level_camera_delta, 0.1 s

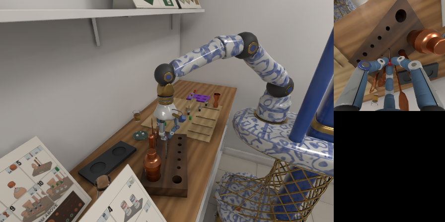R -7 443 578, 1 100 -6, -99 0 -17, 7, tips 0 -10 146, 11 7 146, -10 6 146. Base. Camera 616, -1 49 87, 100 1 0

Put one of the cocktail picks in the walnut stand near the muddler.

R500509500499500500493t500507496i491495495m510494494 B500500500
